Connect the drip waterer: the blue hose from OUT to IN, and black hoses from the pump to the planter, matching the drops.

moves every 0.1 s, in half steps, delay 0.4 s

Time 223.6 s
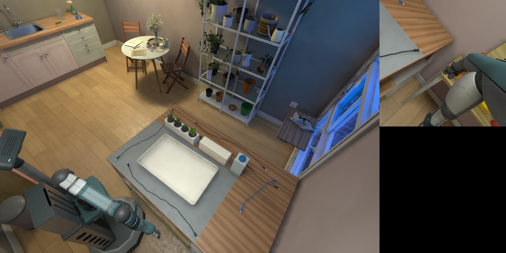C551 R451782286500600501590500457096t515488623i521606624m504606625e344712331

hold
Rm500498500
Ri498500500m500481499
Ri496500500m500456485
Ri495500500m501444462
Rm502457456
Ri498500500m502480467
Rm501495486
Rm501498493
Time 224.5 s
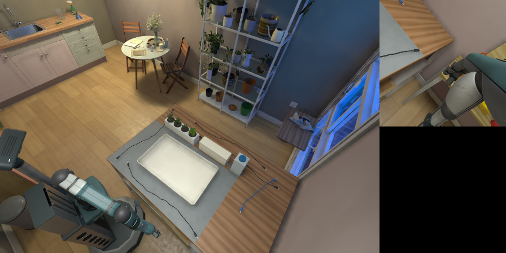C551 R451782286500600501590500457087t515488623i519605624m504574619e344712331

Rt500501500i499499500m500500495
R508504500498496501500t500511501i499489501
R521512500494492500500t500514501
R539522499490484501500t500514499i500485496
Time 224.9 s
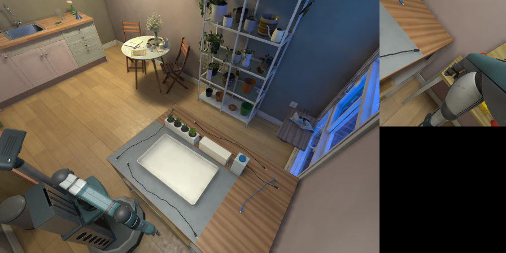C551 R451782286500600501590500457071t515488623i516605624m506544579e344712331

R554528498486478502500t500512493i500487489
R565534499484474501500t500513486i501486483
R568538498481472499500t500511484i501489486
R570538498479472500500t501511488i501490493
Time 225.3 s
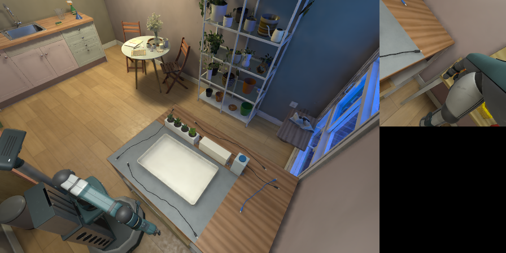C551 R454784286500600498592499461055t515499624i515595625m506544574e346712330

R571538500479472500500t501507496i500501500
R571540500479472500500t500506498i500497499m500500499
R571540500479472498500t501504499i501495499m501500500
R573540499479472498500t500503499i501494499m500500501
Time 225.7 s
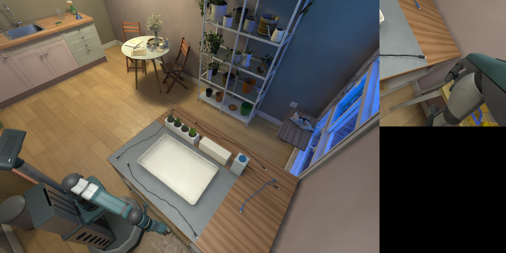C551 R468791285501599485598496480030t516515610i516577608m506544574e357715326

R573540499479474498500m500500501
R573540499479474500500t500501500i500499500
R571540500479474500500
R568540498479474498500t500502499i500496499m500500499
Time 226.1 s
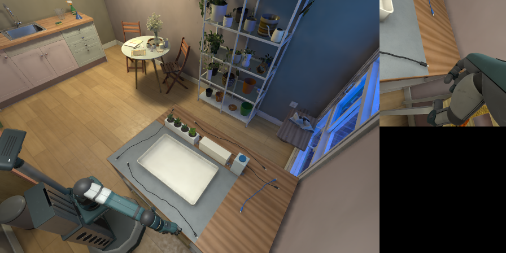C551 R483799284505596471600495502021t517522607i517572607m507544574e371721323

R566538499479476498500t501507498i502491497m500500497
R558532499480480498500t500502499i500497499m500500499
R544526499485484498500t500499501i499503501m500500501
R525514501
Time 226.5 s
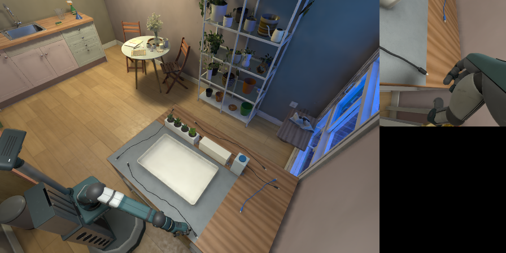C551 R499808282511590458598498521018t517523607i517570607m506544575e384729320

R511504501498496499500m500500501
Rt500499500
hold
hold
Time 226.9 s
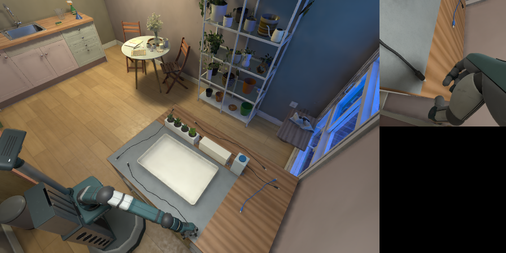C551 R510814282518584449594501535014t517526606i517567607m506543574e394738318

R505508503
R514520506
R526534509500498500500
R535544512500496500500
R535546512
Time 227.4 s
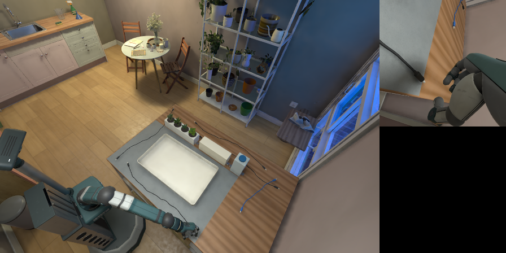C551 R511814282519584448594501535017t517524606i517569608m506544574e395739318

R529538512500498500500
R517522509
hold
R501502502
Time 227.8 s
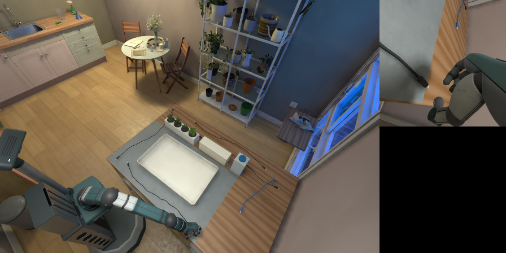C551 R516821283519584449593501536017t517524606i517569608m506544574e400744318

hold
hold
R496506501
R492516502
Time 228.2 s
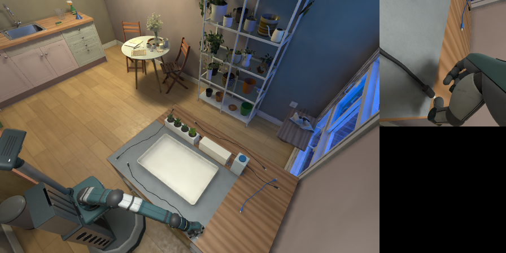C551 R520826285520584449593501538017t517524606i517569608m506544574e404749318

R492524502
R496526501
R498524501
R500516500
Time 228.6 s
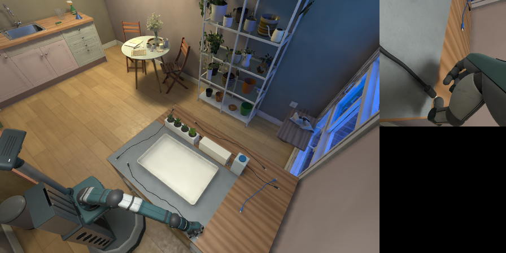C551 R519827285520584449593501538017t517524606i517569608m506544574e403749318

R500508500
hold
R500504500498498501500
hold
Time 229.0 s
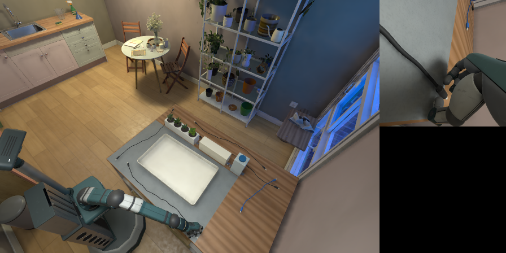C551 R518833286520584449593501538017t517524606i517569607m506544574e404750318

R500504500500500500500
Ri500501501
Rt500501500i500500501
Rt501505500i501496501
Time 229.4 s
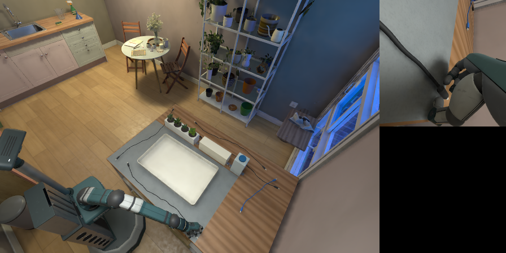C551 R519833286521583449592501538017t517524606i517569607m506544574e404750318

hold
Ri501495500
Rt500502500i500495500
Ri500495500
Rt500497500i501495500
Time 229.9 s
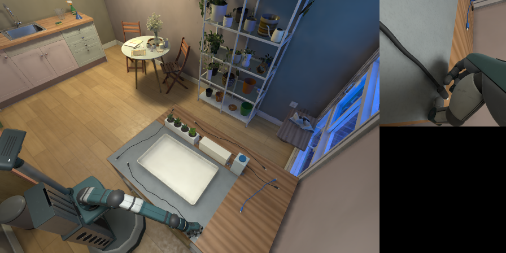C551 R519833286521583449593500538015t517525606i517569607m506544574e404750318

Rt500496500i501495500
Ri501495500
Ri500496501
Ri500496501
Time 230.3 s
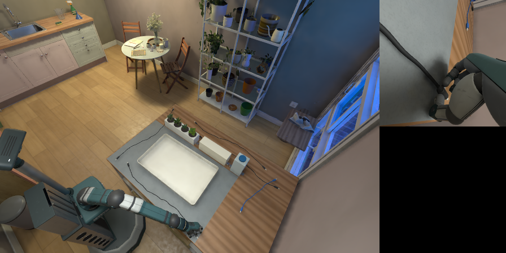C551 R519833286521583449593500538009t517530606i518564607m506543574e404750318

Ri500496501
Ri501496500
Ri501495500
hold
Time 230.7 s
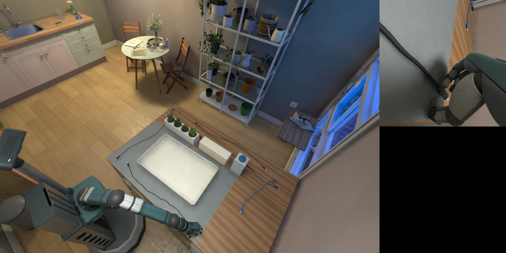C551 R519833286521584449593500538010t517526606i519559607m506543574e404750318

Rt500501500i499500500
Rt500505499i500498499m500500499
Rt501508498i501495497m500500497
Rt501509497i502493496
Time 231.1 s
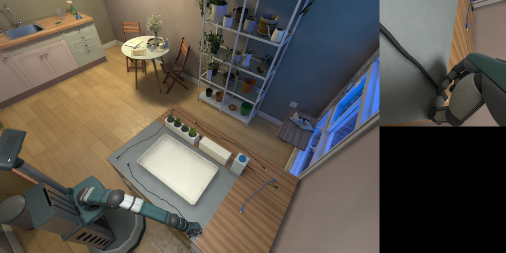C551 R519833286521584449593500538008t517526606i519555607m506543574e404750318

Rt500506497i501493496m500500497
Rm500500497
Rm500500497
Rt500503497m500500497
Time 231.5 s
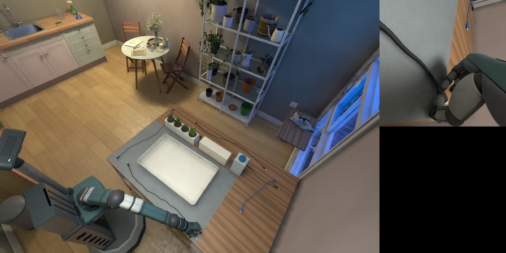C551 R519833286521584449593500538004t518529606i519554607m506544573e404750318

hold
R499500498m500500497
R499492498
R496476501
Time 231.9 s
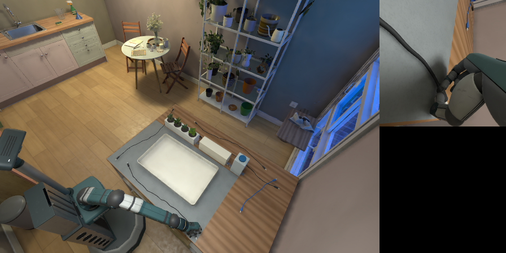C551 R519832286521584449593500538003t518531606i519556608m506544569e404750318

R492454507498498499500t499500498i502493496m500500497
R483436513496494499500t498498499i501495498
R473420521493492498500m500501498
R464408527493492498500
